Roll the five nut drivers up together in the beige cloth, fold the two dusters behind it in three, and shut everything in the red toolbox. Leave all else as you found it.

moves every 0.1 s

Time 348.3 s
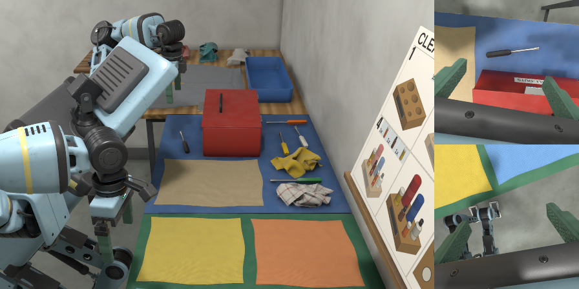C528 R445651426500600500485500401110e373595396 L459640597501600500514499599110e398603641

L500500500500500500497
L500502500500497500500
L501504500500492500496
L501506500500487500500
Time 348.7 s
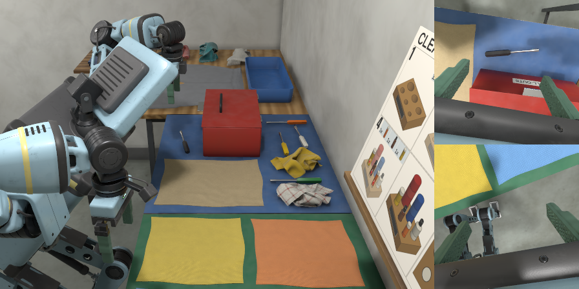C528 R445651426500600500485500401110e373595396 L460641597501600500507499600103e398602640

L501507500499485499495
L502508500499484499500
L502508500499483500496e494494494
L502509499500482500500
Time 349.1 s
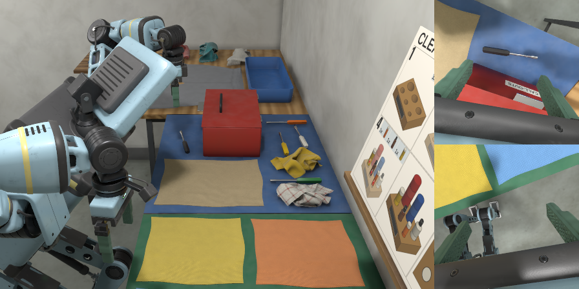C528 R445651426500600500485500401110e373595396 L460645597502600499482501598094e396601639

L501508499500482499495e497497498
L501508500499482499500e499501501
L502509501499483499496e500502502
L502509500500483500500e500501500
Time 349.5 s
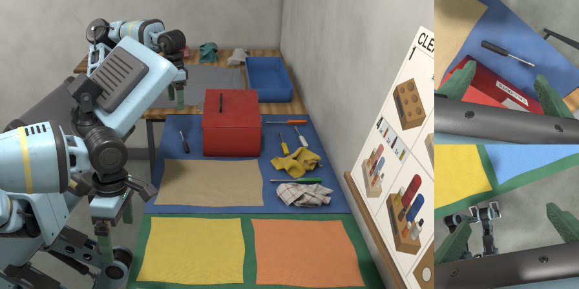C528 R445651426500600500485500401110e373595396 L461649597503600499457502590085e395600639

L502508499499483500495e501501501
L502508500499483500500e500501501
L502509500499482499496e500502502
L501509500500482499500e500501501
